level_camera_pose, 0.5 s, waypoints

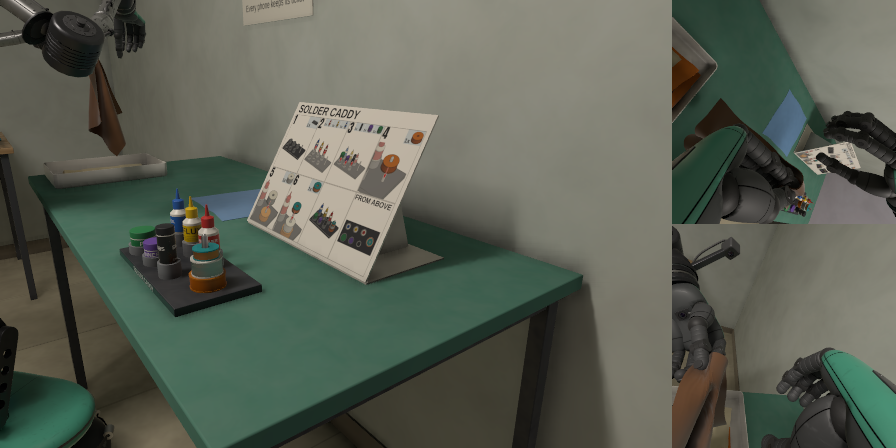R -604 -55 1437, -24 93 28, -13 -31 94, 44, tips 14 17 124, 21 76 125, 4 76 125, -13 77 122, -28 78 109. L -704 -51 1439, 64 -11 -76, -54 -77 -35, 0, tips 12 -42 124, 21 -49 125, 4 -48 126, -12 -47 122, -28 -49 109. Base. Camera 334, 0 30 95, 100 0 0
R349486609476593528487469594044t500500500i500500500m500500500r500500500l500500500 L324487610564489424446423465000t500500500i500500500m500500500r500500500l500500500 B500500500

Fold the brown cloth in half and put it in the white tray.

R354489610461589525494470595044 L318485615567516428456431443000t507466482i498521490m501511494
